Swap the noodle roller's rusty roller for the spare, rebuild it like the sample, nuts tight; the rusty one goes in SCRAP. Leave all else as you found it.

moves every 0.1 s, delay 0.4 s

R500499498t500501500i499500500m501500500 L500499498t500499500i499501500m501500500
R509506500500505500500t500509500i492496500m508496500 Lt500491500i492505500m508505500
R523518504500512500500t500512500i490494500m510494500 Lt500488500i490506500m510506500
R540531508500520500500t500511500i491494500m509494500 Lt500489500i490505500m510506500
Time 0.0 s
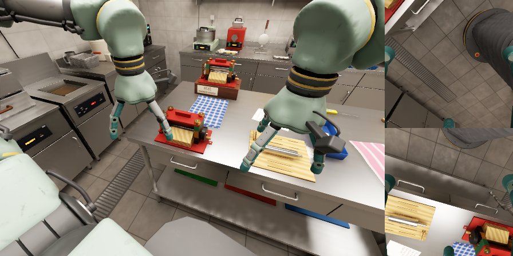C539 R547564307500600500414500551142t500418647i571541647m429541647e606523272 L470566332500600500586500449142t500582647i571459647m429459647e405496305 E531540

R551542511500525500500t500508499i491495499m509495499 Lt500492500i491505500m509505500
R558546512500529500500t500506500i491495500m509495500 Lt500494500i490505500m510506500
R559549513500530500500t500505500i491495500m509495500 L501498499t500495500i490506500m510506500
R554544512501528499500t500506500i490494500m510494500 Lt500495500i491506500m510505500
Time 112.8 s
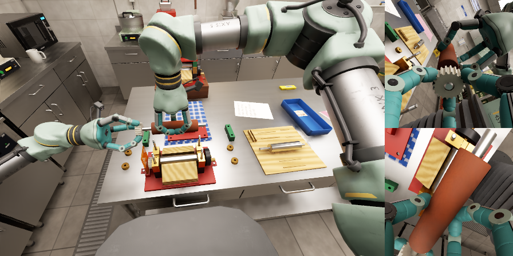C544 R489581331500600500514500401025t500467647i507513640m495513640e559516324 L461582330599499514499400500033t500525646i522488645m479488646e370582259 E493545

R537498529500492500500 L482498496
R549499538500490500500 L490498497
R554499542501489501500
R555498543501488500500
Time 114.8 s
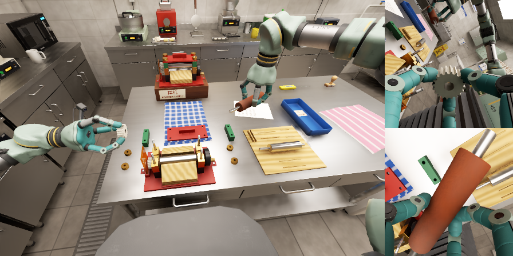C544 R563587374500600499563500422025t500467647i507513640m495513640e601523314 L448582328599499514499400500033t500525646i522488645m479488646e367580253 E493545

R568498488501487500500
R567498484501487500500
R566497481501488500500
R564498478500488500500
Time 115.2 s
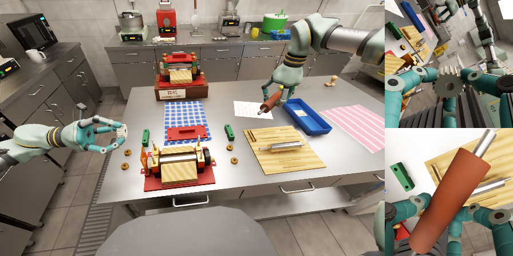C544 R586588376500600499574499432025t500467647i507513640m495513640e610525309 L448582328599499514499400500033t500525646i522488646m479488646e367580253 E493545

R564498475500488500500e523514480
R563498473500487500500
R563497472500487500500
R563497472500488500500
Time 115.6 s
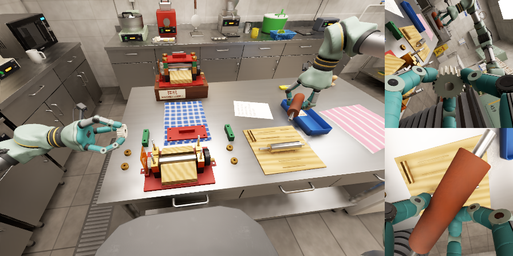C544 R608589372499600499583500444025t500467647i507513640m495513640e619527302 L448582328599499514499400500033t500525646i522488646m479488646e366580253 E493545

R558497474500489500500e511512487
R551497476501490500500i485482487e509510491
R538496482501492500500
R521495488
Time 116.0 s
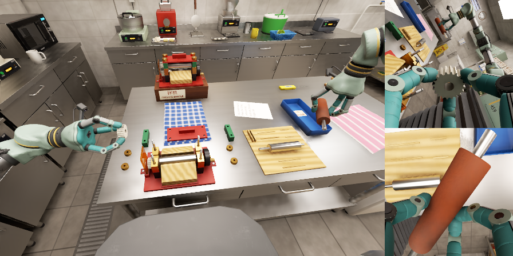C544 R630591365499600499590500456025t500467647i507513640m495513640e628532294 L448582328599499514499400500033t500525646i522488646m479488646e366580253 E493545

hold
hold
hold
hold
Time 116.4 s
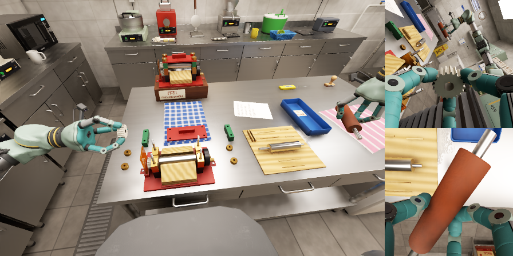C544 R649592357499600499594500467025t500467647i506513640m495513640e632535289 L448582328599499514499400500033t500525646i522488646m479488646e366580253 E493545

R499494498500500500500
hold
L498499498
L496499497
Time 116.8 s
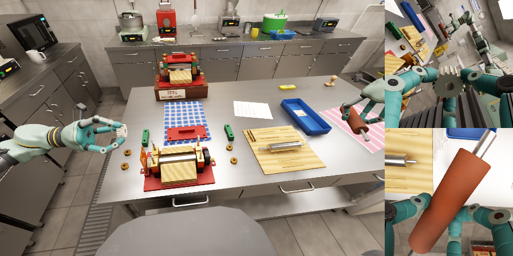C544 R651592357499600499595500469025t500467647i506513640m495513640e632535288 L448582329599499514499400500033t500525646i522488646m479488646e366580253 E493545

hold
hold
Lt500490496i488507495
hold
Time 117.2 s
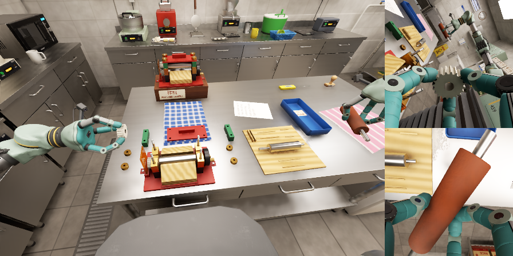C544 R651592357500600499595500469025t500467647i506513640m495513640e632535289 L448582328599499514499400500033t500525646i522488646m479488646e366580253 E493545

hold
B500499501
B499494505
B496484513
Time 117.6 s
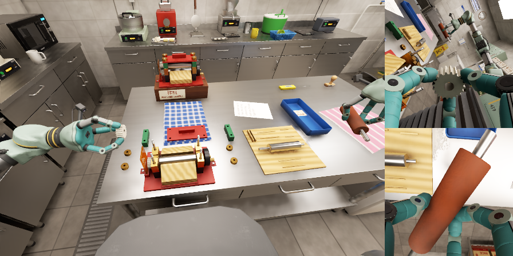C544 R651592357500600499595500469025t500467647i506513640m495513640e632535289 L447582328599499514499400500033t500525646i522488646m479488646e366580253 E493545

B494473522
B492462530
B491453538
B489444544
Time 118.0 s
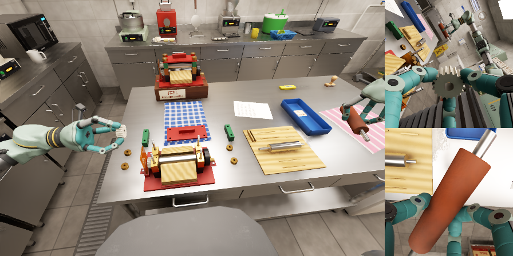C544 R652592357500600499595500469025t500467647i506513640m495513640e634535289 L448582328599499514499400500033t500525645i522488646m479488646e368580252 E493545

B488439549
B488435552
B488433554
B488432554
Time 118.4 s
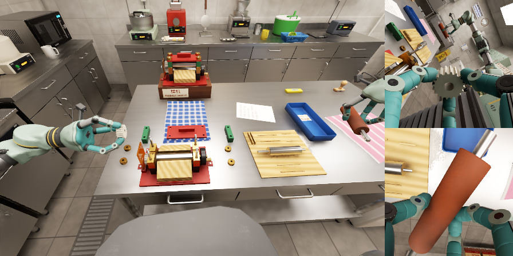C544 R652592356500600499595500469025t500467647i506513640m495513640e635536291 L448582328599499514499400500033t500525645i522488646m479488646e369580250 E493545

B488435553
B489439550
B489445545
B490452538
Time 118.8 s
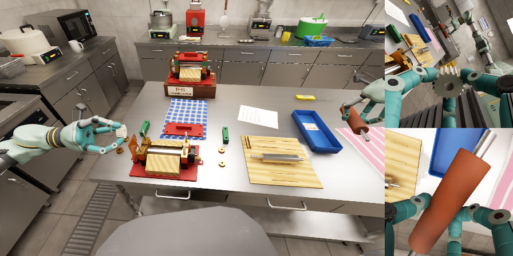C544 R651592357500600499595500469025t500467647i506513640m495513640e632536289 L448582328599499514499400500033t500525645i522488646m479488646e366580253 E493545

B492461531
B494472523
B496483514
hold
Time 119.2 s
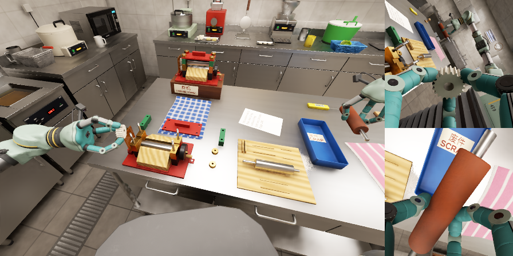C544 R651592357499600498595500469025t500467647i506513640m495513640e631535289 L447582328599499514499400500033t500525645i522488646m479488646e365580253 E493545

hold
hold
hold
hold
